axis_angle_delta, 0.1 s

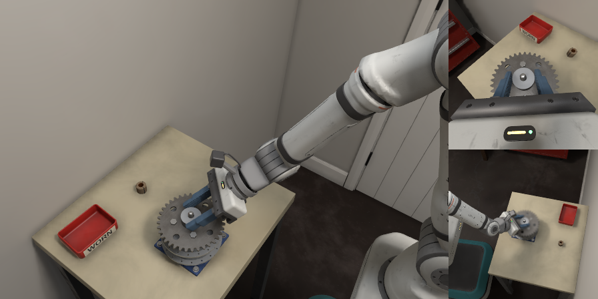R 535 135 110, 58 49 -65, 65 -76 0, 44. Camera 265 510 792, 32 -61 -72, -86 -50 4

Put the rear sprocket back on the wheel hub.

position: 0.0 0.0 0.0; rotation: 0.96 -0.29 -0.01 0.1; gripper: 5.6
